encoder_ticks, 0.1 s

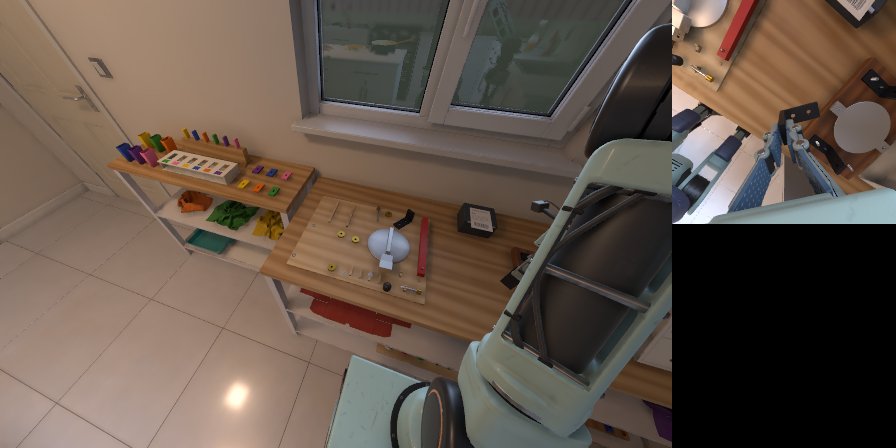R joints 0 29 -34 107 21 51 84, 447 -209 196, 0 1 -100, 78 -62 -1, 9. Torso joints 396. Base. Camera -6 161 730, 62 22 -75, 33 -94 0
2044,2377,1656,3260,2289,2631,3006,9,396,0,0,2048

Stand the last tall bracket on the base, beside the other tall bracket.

2098,2410,1625,3209,2315,2661,3050,0,396,0,0,2048
